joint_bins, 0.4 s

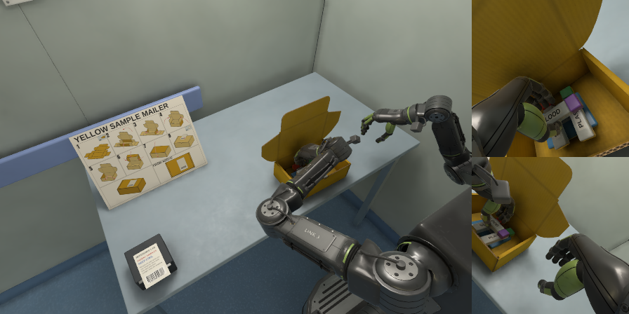R joints 30 36 -5 131 51 -98 20, 442 -211 944, 14 14 -98, 93 32 18, 41, tips 15 19 124, 21 75 126, 4 75 126, -12 75 122, -28 78 110. L joints 69 19 -76 102 36 -92 75, 506 3 846, 0 0 -100, -100 2 0, 35, tips 15 -22 124, 21 -72 125, 4 -72 125, -13 -72 121, -28 -74 109. Torso joints 339. Base. Camera 38 557 1687, 59 -30 -75, -50 -86 -5

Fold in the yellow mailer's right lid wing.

142 116 144 76 156 136 130 124 128 128 128 128 128 128 128 128 128 128 128 128 128 128 128 150 122 144 141 149 89 142 155 128 135 128 128 121 128 128 121 128 128 121 128 128 122 128 129 128 128 128
